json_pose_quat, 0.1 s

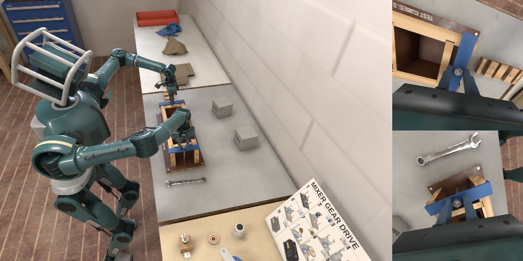R 488 55 136, -1 0 -100, -100 -1 1, 27. L 421 454 140, 0 1 -100, -25 97 1, 27. Base. Camera 499 -832 1065, 4 73 -68, 100 -5 1
{"right": {"position": [0.488, 0.055, 0.136], "rotation": [0.002, 0.709, -0.705, -0.003], "gripper": 0.027}, "left": {"position": [0.421, 0.454, 0.140], "rotation": [0.001, 0.124, -0.992, -0.003], "gripper": 0.027}, "base": [0.000, 0.000, 0.000]}

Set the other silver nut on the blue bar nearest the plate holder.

{"right": {"rotation": [0.002, 0.751, -0.661, -0.002]}, "left": {"position": [0.420, 0.455, 0.140], "rotation": [0.002, 0.189, -0.982, -0.003]}}
